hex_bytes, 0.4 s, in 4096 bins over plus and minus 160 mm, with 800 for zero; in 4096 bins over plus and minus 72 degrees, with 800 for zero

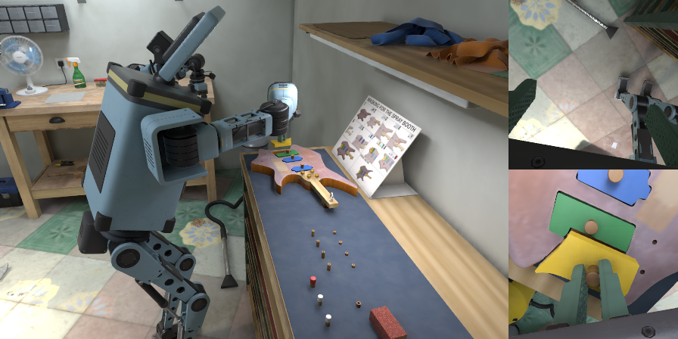R 109 595 1427, 0 100 0, -59 0 -80, 13. L -265 521 1655, 1 100 0, 49 0 -87, 110. Base. Camera 711, -1 46 89, 100 2 0

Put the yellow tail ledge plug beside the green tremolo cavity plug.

800800800800800800FF28008008008008008000007EA872800
